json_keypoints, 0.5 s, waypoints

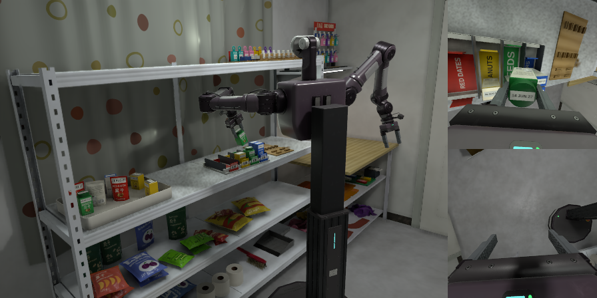R 75 -586 129, -29 -10 -95, -20 98 -4, 110. L 554 167 191, 13 -37 -92, 30 -87 39, 53. Base. Camera -1324 960 633, 91 -33 -26, -35 -93 -5
{"right": {"points": [109.2, -574.1, 243.3, 87.9, -649.6, 131.6, 61.7, -522.4, 126.2]}, "left": {"points": [538.2, 211.5, 301.1, 564.6, 135.5, 204.8, 542.7, 199.1, 176.3]}, "base": [0.0, 0.0, 0.000]}

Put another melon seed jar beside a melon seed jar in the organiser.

{"right": {"points": [106.5, -580.2, 240.2, 85.2, -655.3, 128.2, 59.1, -528.0, 123.3]}, "left": {"points": [535.3, 204.6, 303.8, 560.9, 131.3, 206.3, 540.5, 190.4, 180.1]}, "base": [-0.5, -1.0, -0.001]}
